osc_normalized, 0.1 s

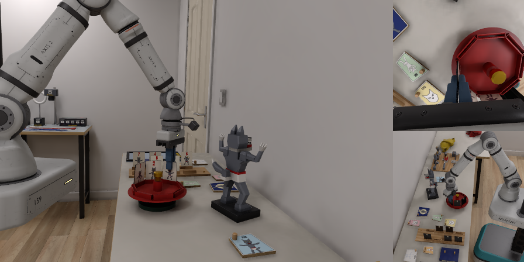R 471 211 110, 0 0 -100, -39 -92 0, 2. Camera 579 -691 351, -3 99 -13, 100 3 5

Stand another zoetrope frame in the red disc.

[-0.038, 0.008, 0.000, -0.001, -0.001, 0.134, 1.00]
